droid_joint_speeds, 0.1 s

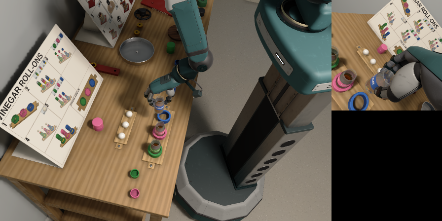R joints 10 74 129 -60 0, 407 -46 144, 0 0 -100, 98 -17 0, 29, tips 15 24 124, 24 69 125, 6 68 125. Torso joints 971. Base. Camera 577 514 987, -18 -52 -84, -97 22 8

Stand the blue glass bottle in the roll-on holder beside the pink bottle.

[0.09, 0.44, -0.21, -0.25, 0.06, 0.85, 0.000, 0.000, 0.000, 0.000, 0.000, 0.000, 0.000, 0.000, 0.000, 0.000, 0.000, 0.000, 0.00]
